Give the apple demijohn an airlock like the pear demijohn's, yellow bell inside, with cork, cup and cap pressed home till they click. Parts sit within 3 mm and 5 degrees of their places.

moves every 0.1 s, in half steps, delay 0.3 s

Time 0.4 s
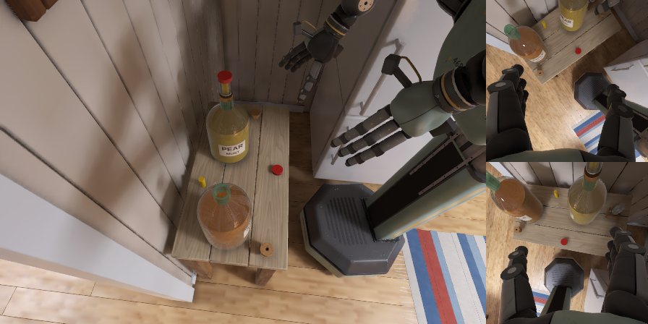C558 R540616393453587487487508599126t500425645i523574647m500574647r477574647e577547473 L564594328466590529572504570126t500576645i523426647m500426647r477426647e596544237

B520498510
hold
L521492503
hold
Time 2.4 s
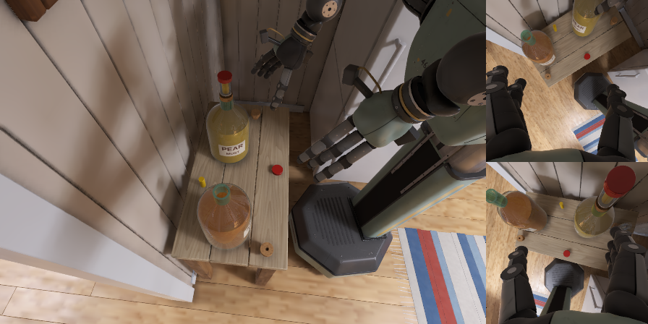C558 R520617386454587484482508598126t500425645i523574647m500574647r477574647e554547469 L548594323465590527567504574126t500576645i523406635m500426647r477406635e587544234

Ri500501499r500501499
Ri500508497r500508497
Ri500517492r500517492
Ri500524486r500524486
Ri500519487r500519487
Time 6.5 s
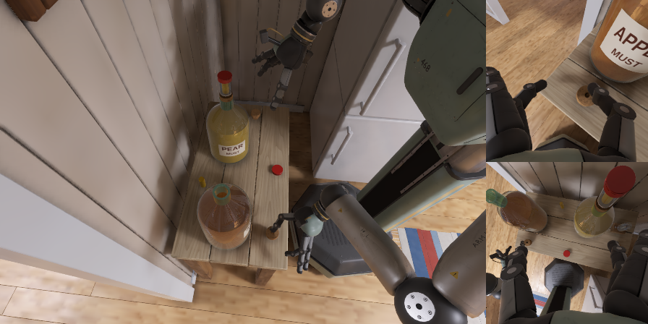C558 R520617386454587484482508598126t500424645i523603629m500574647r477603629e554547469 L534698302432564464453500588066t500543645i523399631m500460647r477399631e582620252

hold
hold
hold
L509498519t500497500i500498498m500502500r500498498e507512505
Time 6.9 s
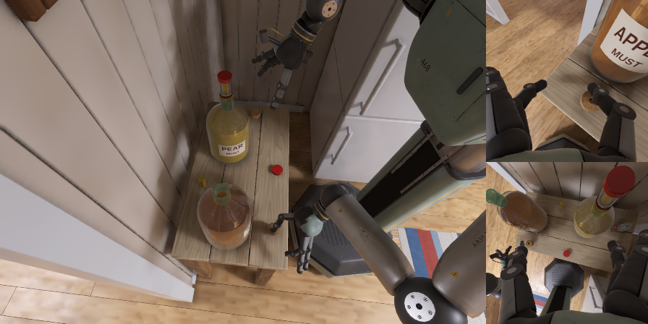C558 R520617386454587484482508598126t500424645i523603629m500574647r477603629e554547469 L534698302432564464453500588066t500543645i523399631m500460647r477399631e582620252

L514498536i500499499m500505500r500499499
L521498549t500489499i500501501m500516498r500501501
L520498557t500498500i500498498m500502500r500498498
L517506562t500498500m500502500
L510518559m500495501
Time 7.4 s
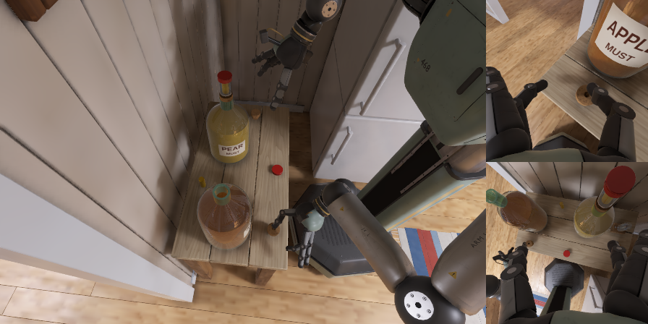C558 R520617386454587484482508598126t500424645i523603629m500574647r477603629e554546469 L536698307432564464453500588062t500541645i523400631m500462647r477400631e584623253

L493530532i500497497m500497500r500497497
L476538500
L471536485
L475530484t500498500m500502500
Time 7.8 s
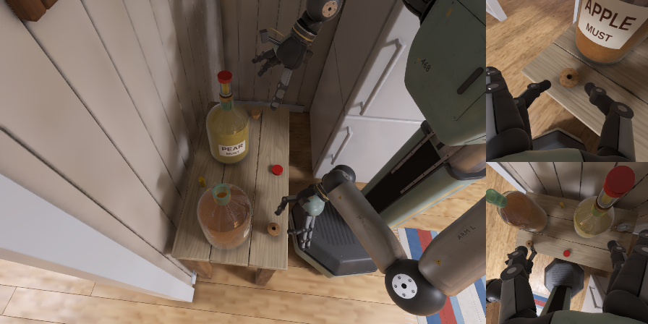C558 R520617386454587484482508598126t500424645i523603629m500574647r477603629e554547469 L539700319432564464453500588054t500538645i523400632m500466647r477400632e587632262

L482522489i500497498m500504500r500497498
L488516492t500489498i500499499m500516497r500499499
L495506495t500497500i500497498m500502500r500497498
L500500498t500492499i500500499m500510498r500500499
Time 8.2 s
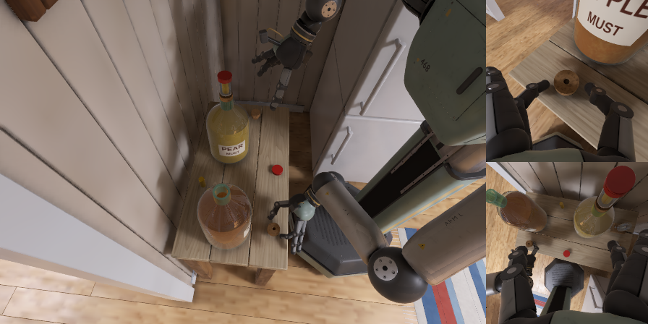C558 R520617386454587484482508598126t500424645i523603629m500574647r477603629e554547469 L532708317432564464453500588055t500538645i523400632m500465647r477400632e577627267

Lt500502500i500499499m500493501r500499499
Li500499499m500495501r500499499
Li500496496m500493501r500496496
Lt500501501i500497497m500499501r500497497
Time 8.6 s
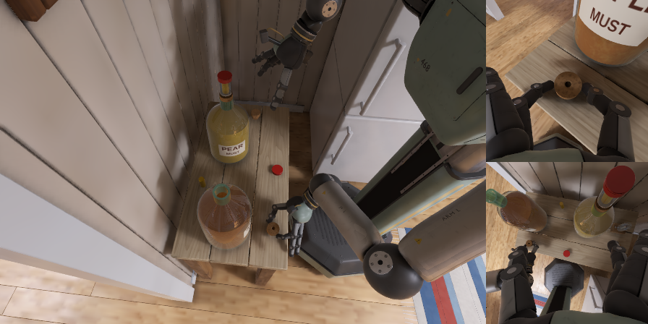C558 R520617386454587484482508598126t500424645i523603629m500574647r477603629e554546469 L531710316432564464453500588041t500532644i523399631m500473646r477399631e574625268

Lt500496500m500505500
Lm500505500
Lt500495500m500505500
Lt500495500m500505500
Lt500499500m500501500
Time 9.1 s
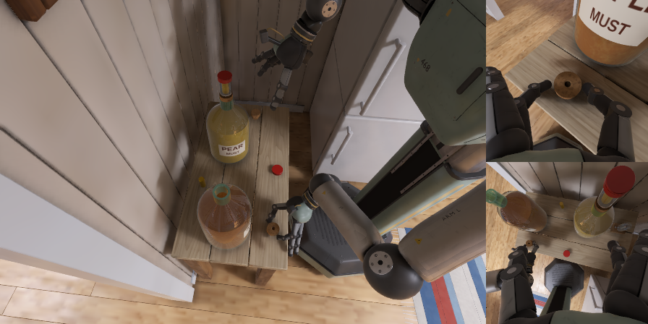C558 R520617386454587484482508598126t500424645i523603629m500574647r477603629e554546469 L531710316432564464453500588048t500534645i523400632m500468647r477400632e574625268

Lt500493498i500498498m500513496r500498498
Lt500485495i500501501m500525491r500501501
Lt500479493i500504503m500533487r500504503
Li500506505m500531488r500506505
Lt500478493i500506505m500531487r500506505
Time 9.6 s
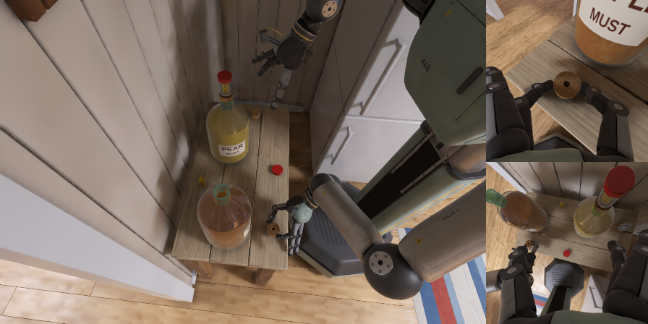C558 R520617386454587484482508598126t500424645i523603629m500574647r477603629e554547469 L531710316432564464453500588040t500530645i523401632m500472647r477401632e574625268

Li500507505m500531488r500507505
Li500505503r500504503
Lr500503502
L502484500
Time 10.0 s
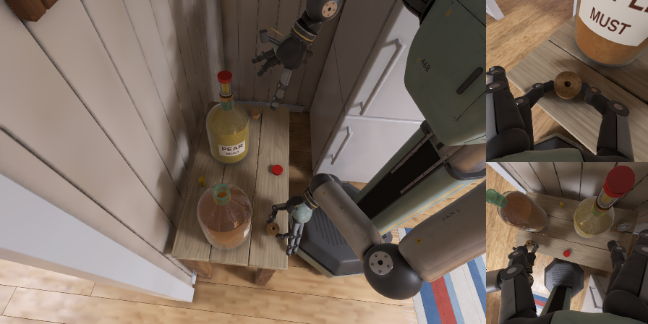C558 R520617386454587484482508598126t500424645i523603629m500574647r477603629e554547469 L531710316432564464453500588037t500529644i523406636m500475646r477406637e574625268

L500460498500502500500
L496438490500506500500
L491422483500512500500
L486410476500516500500t500479493r500501500
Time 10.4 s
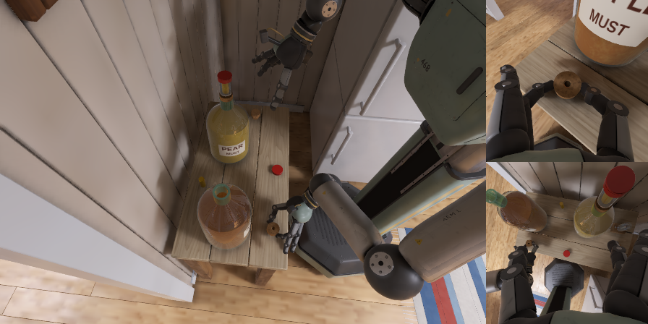C558 R520617387454587484482508598126t500424645i523603629m500574647r477603629e554546469 L531709316432564464453500589036t500528644i523415643m500474646r477412640e575626268

L481406473500518500500
L481404471500520502500r500502501
L483404474500522502500r500504502
L484402478500522500500r500505503
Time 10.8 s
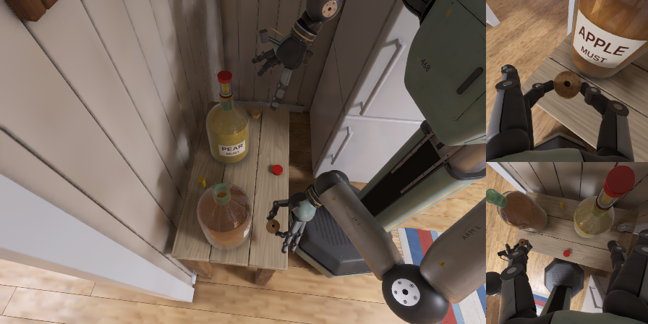C558 R520617386454587484481508598126t500424645i523603629m500574647r477603629e554547469 L529693313430565470461500592036t500528644i523416643m500474646r477412640e581623257

L483402487500524500500
L479402496500524500500r500504502e501434461
L473404507500522500500e503452473
L468404516500522500500e494456487
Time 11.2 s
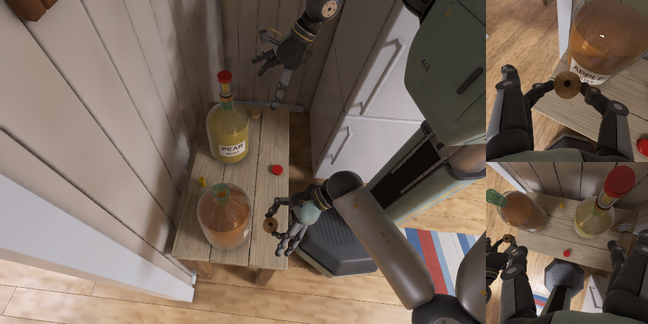C558 R520617386454587484482508598126t500424645i523603629m500574647r477603629e554547469 L525672308426564482476500597036t500528644i523416643m500474646r477415642e583611244

L465408522500522500500e479436494
L464416525500518500500r500502500e469424497
L462422527500516500500e470426505
L470436526500512500500e475440506
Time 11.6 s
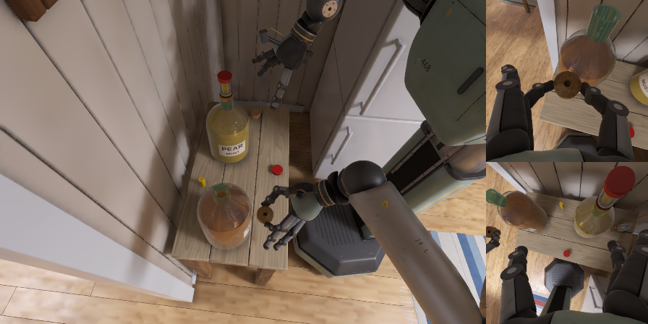C558 R520617386454587484482508598126t500424645i523603629m500574647r477603629e554546469 L519651309423564496494500600036t500528644i523416643m500474646r477419644e583598237

L475448523500508500500r500501501e479452508
L484466515500506500500e487464506
hold
hold
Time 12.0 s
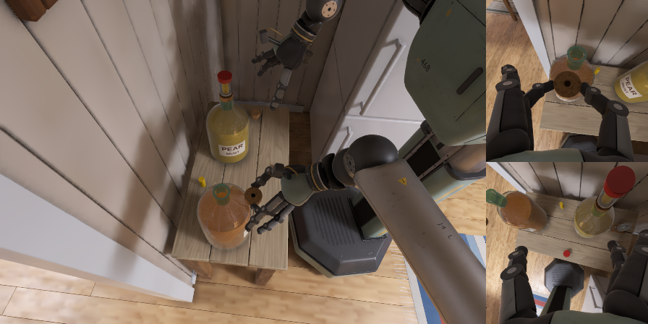C558 R520617386454587484482508598126t500424645i523603629m500574647r477603629e554547469 L511636314424564505506500600036t500528644i523416643m500474646r477422644e577583238

L502496500
hold
hold
hold
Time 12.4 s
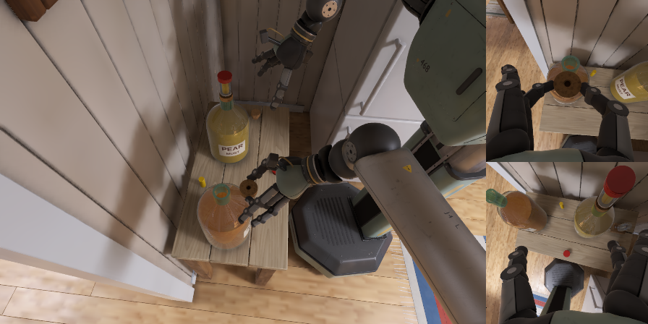C558 R520617386454587484481508598126t500424645i523603629m500574647r477603629e554547469 L508632316424565507509500600036t500528644i523416643m500474646r477422645e575578238

L483498505500500498500
L463496508499500494500
L451496512500500490500
L449496513500500490500
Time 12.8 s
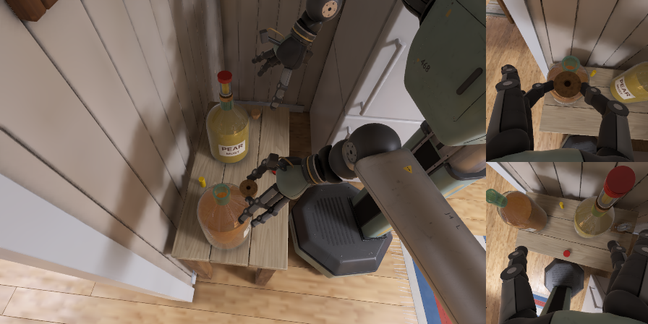C558 R520617386454587484482508598126t500424645i523603629m500574647r477603629e554547469 L508631316424565507509500600036t500528644i523416643m500474646r477422645e575578238

L455496510499500492500
L463496508499500494500
L473502507
L482506503
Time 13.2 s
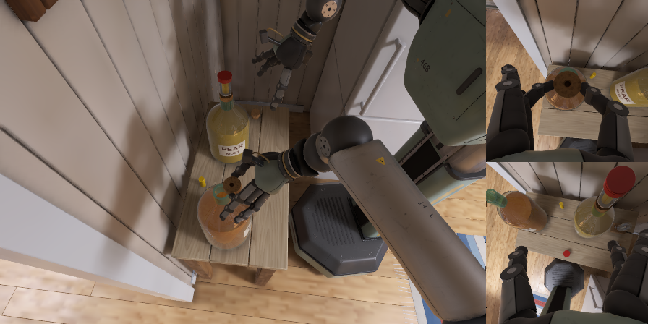C558 R520617386454587484482508598126t500424645i523603629m500574647r477603629e554547469 L497631318429570506509500600036t500528644i523416643m500474646r477422645e571577242

L494512501
L500514500
L502518500
L504520499
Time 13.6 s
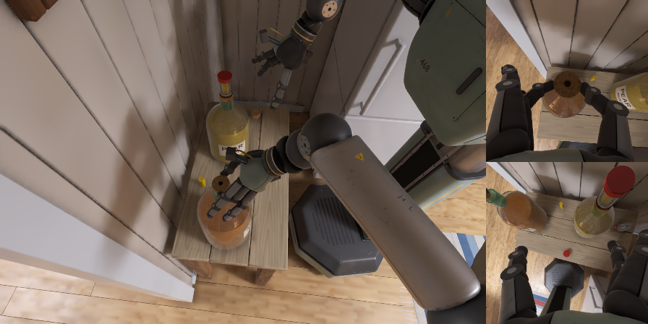C558 R520617386454587484482508598126t500424645i523603629m500574647r477603629e554547469 L491632320430571506509500600036t500528644i523416643m500474646r477422645e568578246

L504518501
L504520501
L504522501
L502512500
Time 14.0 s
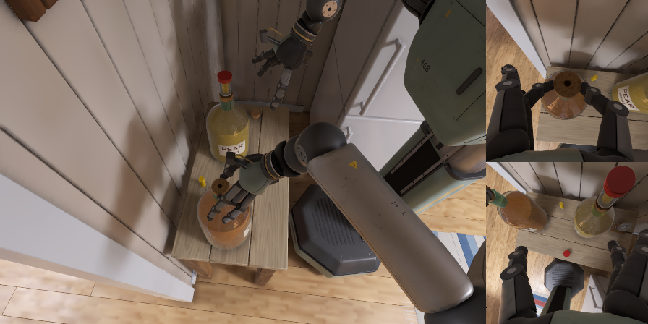C558 R520617386454587484482508598126t500424645i523603629m500574647r477603629e554547469 L491636319429571506509500600036t500528644i523416643m500474646r477422645e568580245

hold
Lt500481494m500529489
hold
hold
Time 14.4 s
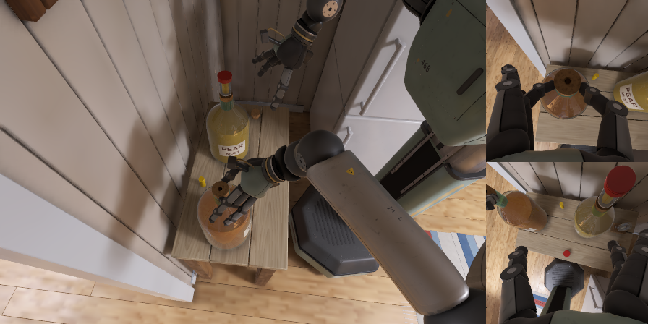C558 R520617386454587484481508598126t500424645i523603629m500574647r477603629e554547469 L492640319430571506509500600034t500527644i523416643m500475646r477422645e569582245

Lt500486496i500496498m500522493
L498498502t500495499i500499499m500508498
L498496502t500501500i500500501m500500501
Li500501501m500499500
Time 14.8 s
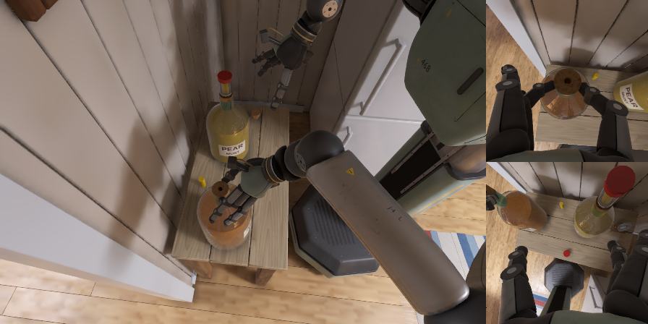C558 R520617386454587484482508598126t500424645i523603629m500574647r477603629e554547469 L492640319430571506509500600034t500527644i523416643m500475646r477422645e569582245

L498496500t500501500i500503502
L500494500t500501500i500501501m500500499
L500486500t500504500i500497498m500498499r500495498
L502478500t500508501i500492494m500493500r500489494
